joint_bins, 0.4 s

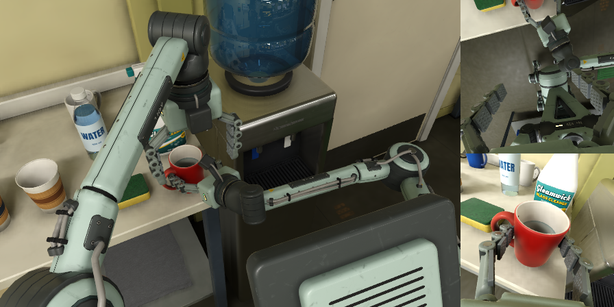R joints 93 25 -88 111 26 -73 -99, 670 50 903, 91 24 -34, 26 -97 0, 77. L joints 156 16 -127 72 -29 104 -138, 475 82 1112, 0 0 -100, 0 -100 0, 116. Torso joints 193. Camera 40 210 1587, 65 -28 -71, -43 -90 -3

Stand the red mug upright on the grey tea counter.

128 128 128 128 128 128 128 207 128 128 128 128 128 128 128 255 128
